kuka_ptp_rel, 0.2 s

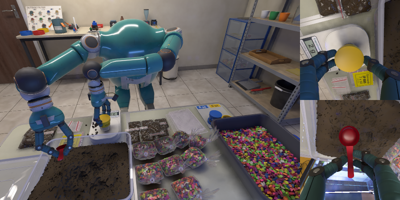R joints 75 67 -14 94 68 -93 -77, 637 -334 160, 37 13 -92, -28 96 2, 8, tips 0 -13 144, 12 13 146, -12 13 146. L joints 125 5 -74 66 -95 91 68, 438 -211 103, 1 0 -100, 94 -34 1, 54, tips 0 35 145, 12 -35 147, -12 -36 146. Torso joints 269. Base. Camera 1019 -131 576, -80 19 -56, 24 97 -1

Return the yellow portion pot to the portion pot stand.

R: GRIP(0.0)
L: PTP_REL {A1 0.94, A2 0.21, A3 0.65, A4 0.05, A5 0.69, A6 0.80, A7 0.05}
L: GRIP(38.8)
